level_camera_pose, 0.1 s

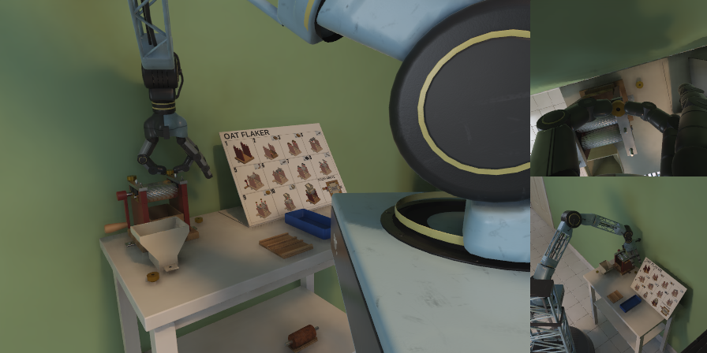R -277 191 954, -6 98 20, 96 1 27, 16, tips 0 -21 156, 30 105 172, 0 18 159, -30 105 171. Base. Camera 1155, -1 22 98, 100 4 0
R431548489494598520596501527016t500500500i500500500m500500500r500500500 B500500500

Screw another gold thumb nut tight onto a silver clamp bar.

R431548489500598520600500503001t500516492i500494503m500473485r500492504
